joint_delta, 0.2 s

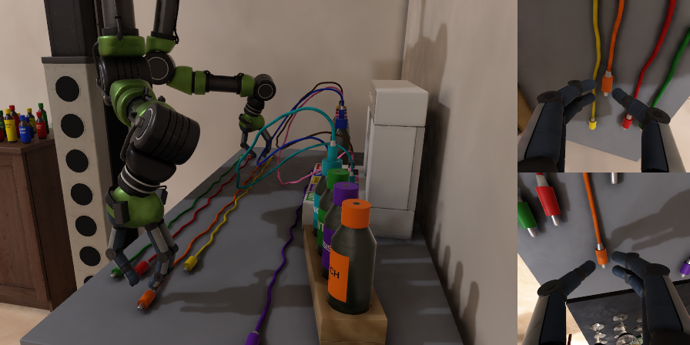R joints 56 -5 92 -29 -104 -51, 227 -523 50, 10 -11 -99, 99 -9 11, 23, tips 0 -20 145, 12 19 147, -12 19 147. L joints 15 -19 105 -14 -110 -19, 303 310 49, 22 8 -97, -97 9 -21, 23, tips 0 21 145, 12 -19 146, -12 -19 146. Torso joints 749. Base. Camera 483 -1061 396, -13 95 -29, 99 13 0

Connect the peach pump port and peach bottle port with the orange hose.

R490500478491516504501t500500500i500500500m500500500 L472540421490470525499t500500500i500500500m500500500 B500500500
